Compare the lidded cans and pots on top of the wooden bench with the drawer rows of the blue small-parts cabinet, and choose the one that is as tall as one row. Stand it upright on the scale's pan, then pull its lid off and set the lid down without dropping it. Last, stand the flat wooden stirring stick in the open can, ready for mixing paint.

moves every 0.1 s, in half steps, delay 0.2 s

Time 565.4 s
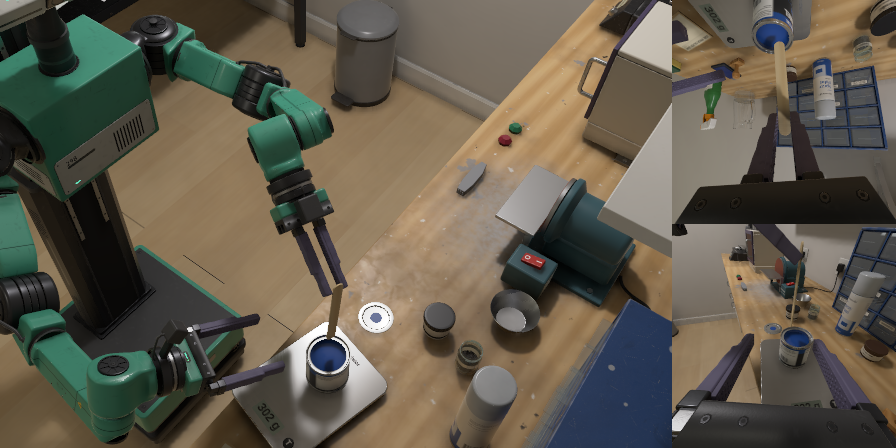C551 R487733380584531546548500412080e386738398 L510713388541556428586504552016e475711496

hold
hold
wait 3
L501500506
hold
hold
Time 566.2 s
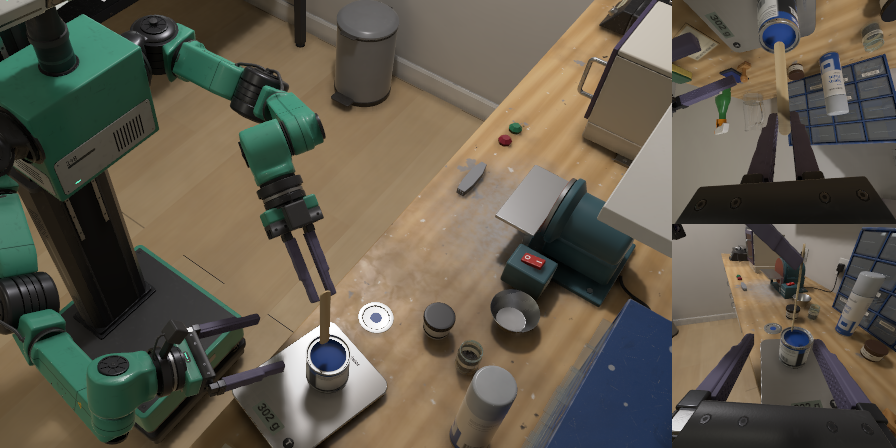C551 R487733380584531546548500412080e386738398 L507713387540556427588500548016e475711496

L499498504
hold
L499500504500500500509
L498512506
L498524506
L497536508
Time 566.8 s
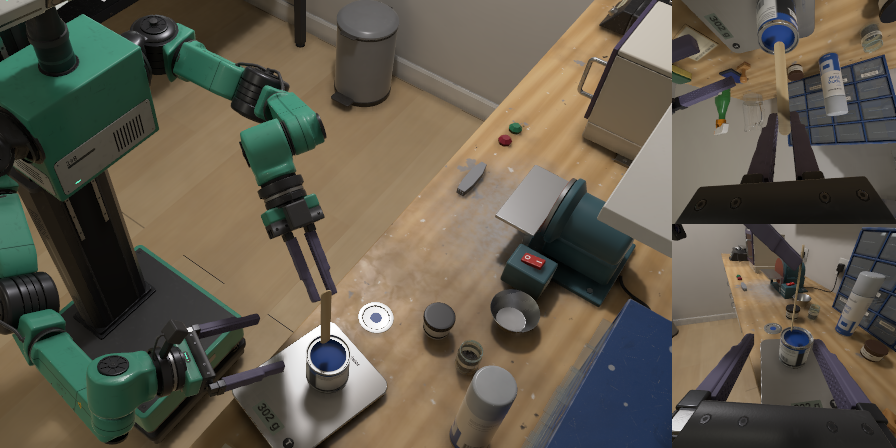C551 R487733380584531546548500412080e386738398 L508714388540556427588500548016e475712496

L496546509
L494550511499498502500
L494548511e507520518
L496538509e507510518
L496526509
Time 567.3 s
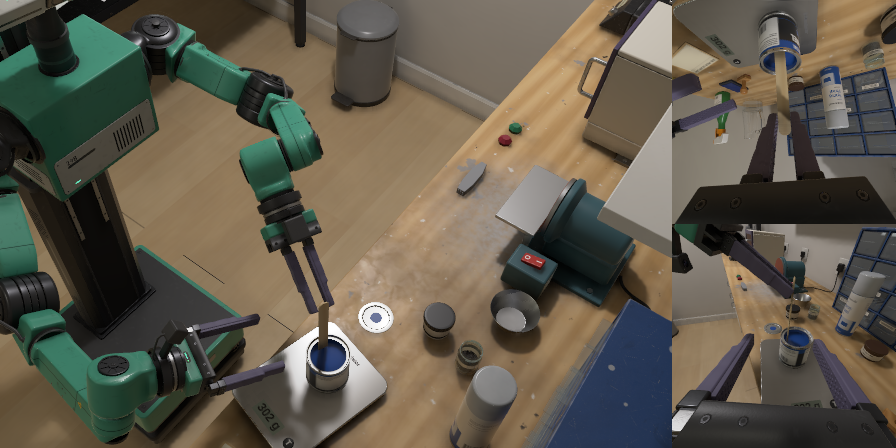C551 R487733380583531546548500412080e386738398 L507726389540556427587501549017e477719501

L494518508
L494514508
L497512508
L498510506
L498508503
